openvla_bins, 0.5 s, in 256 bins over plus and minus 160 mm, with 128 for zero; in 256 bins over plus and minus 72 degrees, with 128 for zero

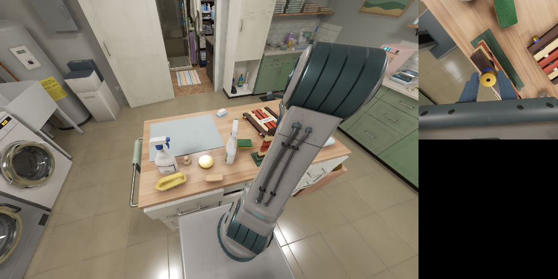R 332 -67 664, 0 66 75, 24 -73 64, 32. Base. Head -14 48. Camera 726, 0 -67 -74

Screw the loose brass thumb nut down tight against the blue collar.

128 128 128 128 61 53 74 128 128 128 128 128
